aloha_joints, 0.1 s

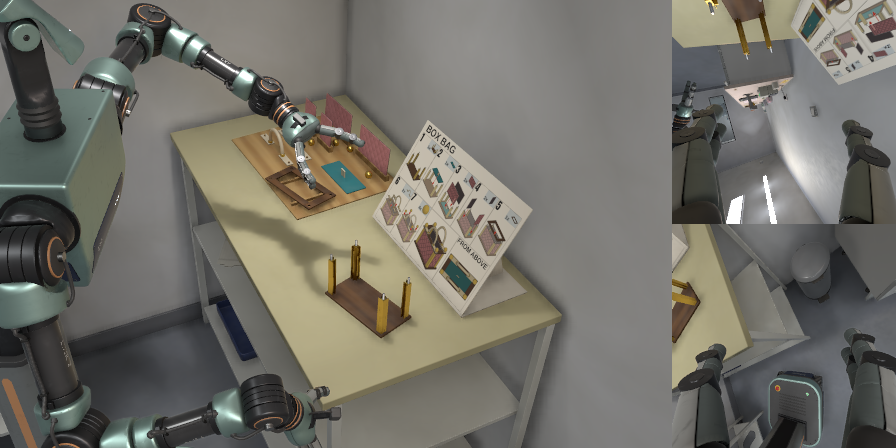R joints 5 23 106 43 -82 101, 529 -250 98, 41 37 -83, 4 -92 -39, 126, tips 0 -75 146, 12 74 147, -12 74 147. L joints -21 95 114 -2 17 -27, 548 308 321, 68 -65 -34, 73 62 30, 126, tips 0 75 145, 12 -74 147, -12 -74 147. Torso joints 804. Base. Camera 528 -1091 1251, 1 78 -62, 100 -1 1
[-0.371, 1.658, 1.981, -0.034, 0.298, -0.477, 1.00, 0.000, 0.075, 0.145, 0.012, -0.074, 0.147, -0.012, -0.074, 0.147, 0.086, 0.395, 1.856, 0.751, -1.427, 1.765, 1.00, 0.000, -0.075, 0.146, 0.012, 0.074, 0.147, -0.012, 0.074, 0.147, 0.804, 0.000, 0.000, 0.000]

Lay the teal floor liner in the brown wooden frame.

[-0.371, 1.595, 1.998, 0.189, 0.154, -0.366, 1.00, 0.000, 0.075, 0.145, 0.012, -0.074, 0.147, -0.012, -0.074, 0.147, 0.085, 0.393, 1.853, 0.750, -1.424, 1.762, 1.00, 0.000, -0.075, 0.146, 0.012, 0.074, 0.147, -0.012, 0.074, 0.147, 0.805, 0.000, 0.000, 0.000]
